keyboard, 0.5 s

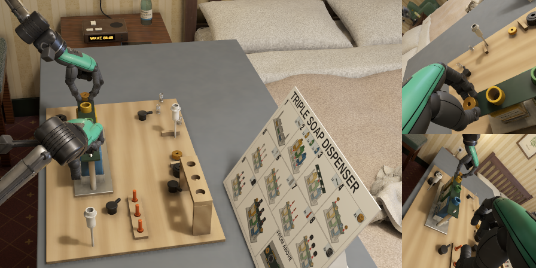R -210 699 912, 7 96 28, -4 -28 96, 21, tips 16 21 106, 17 72 107, 6 43 75, -10 40 66, -22 39 59. L -266 770 1283, 2 100 -1, -94 2 -35, 15, tips 16 -30 124, 23 -59 125, 6 -62 125, -10 -43 56, -22 -42 51. Base. Camera 902, 2 56 82, 100 -4 0

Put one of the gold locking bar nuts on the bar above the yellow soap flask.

L> a4 e49 x15 thumb -2 0 0
